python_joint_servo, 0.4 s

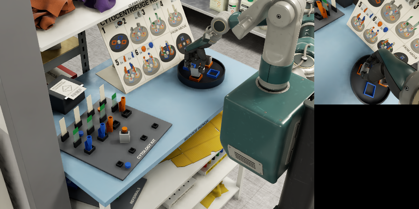R joints 96 72 -114 91 98 -42 4, 546 -346 73, -16 12 -98, 96 24 -13, 17, tips 15 24 124, 15 67 125, 7 45 63, -11 43 56, -22 42 51. Torso joints 692. Base. Camera -343 834 1113, 52 -56 -64, -74 -68 0
arm.servo_j([1.678, 1.252, -1.989, 1.589, 1.717, -0.732, 0.074])
arm.gripper.move(0.017)
arm.move_thumb(0.015, 0.024, 0.124)
arm.move_index(0.015, 0.067, 0.125)
arm.move_middle(0.007, 0.045, 0.063)
arm.move_ring(-0.011, 0.043, 0.056)
arm.move_little(-0.022, 0.042, 0.051)
torso.move(0.692)
base.move(0.000, 0.000, 0.000)

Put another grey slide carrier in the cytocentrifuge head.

arm.servo_j([1.667, 1.235, -1.999, 1.587, 1.683, -0.718, 0.115])
arm.gripper.move(0.002)
arm.move_thumb(0.016, 0.036, 0.121)
arm.move_index(0.017, 0.055, 0.122)
arm.move_little(-0.021, 0.041, 0.052)
